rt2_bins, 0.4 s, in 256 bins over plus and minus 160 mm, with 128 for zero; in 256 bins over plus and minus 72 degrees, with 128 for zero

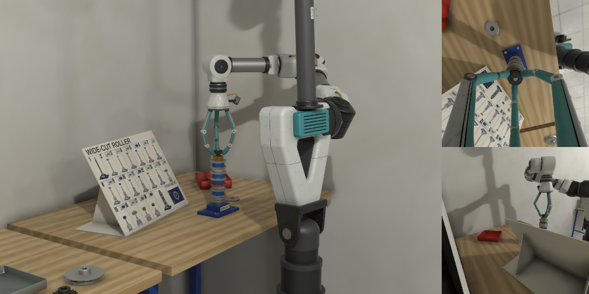R 446 -116 216, 0 0 -100, -77 64 0, 28, tips 0 -20 199, 18 10 199, -19 9 199. Base. Camera -1041 1406 606, 69 -71 -17, -72 -70 0

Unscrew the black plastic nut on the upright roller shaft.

0 128 128 128 128 128 211 236 128 128 128 128 128 128 128 128 128 128 128 128
